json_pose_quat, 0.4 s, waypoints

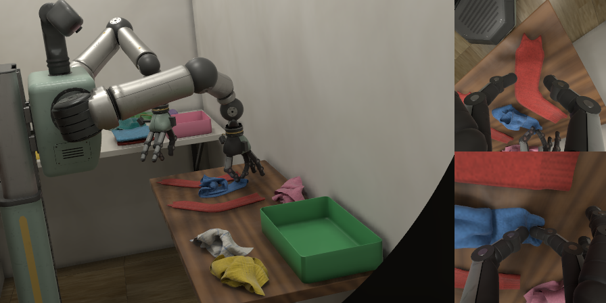R 576 29 29, 3 0 -100, 95 32 3, 0, tips 0 -11 143, 23 78 145, 0 7 144, -23 78 145. L 368 190 107, 0 -1 -100, 72 69 0, 36, tips 0 28 145, 23 -102 129, 0 -26 147, -23 -103 129. Base. Camera -4 -1859 686, 27 92 -27, 95 -30 -9
{"right": {"position": [0.576, 0.029, 0.029], "rotation": [0.010, 0.583, 0.812, 0.010], "gripper": 0.000, "thumb": [0.000, -0.011, 0.143], "index": [0.023, 0.078, 0.145], "middle": [0.000, 0.007, 0.144], "ring": [-0.023, 0.078, 0.145]}, "left": {"position": [0.368, 0.190, 0.107], "rotation": [0.002, 0.391, 0.920, -0.003], "gripper": 0.036, "thumb": [0.000, 0.028, 0.145], "index": [0.023, -0.102, 0.129], "middle": [0.000, -0.026, 0.147], "ring": [-0.023, -0.103, 0.129]}, "base": [0.000, 0.000, 0.000]}

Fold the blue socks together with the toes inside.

{"right": {"position": [0.557, 0.024, 0.059], "rotation": [0.033, 0.576, 0.816, 0.036], "thumb": [0.000, -0.006, 0.142], "index": [0.023, 0.078, 0.144], "middle": [0.000, 0.000, 0.141], "ring": [-0.023, 0.078, 0.146]}, "left": {"position": [0.367, 0.190, 0.108], "thumb": [0.000, 0.027, 0.145], "ring": [-0.023, -0.102, 0.130]}}
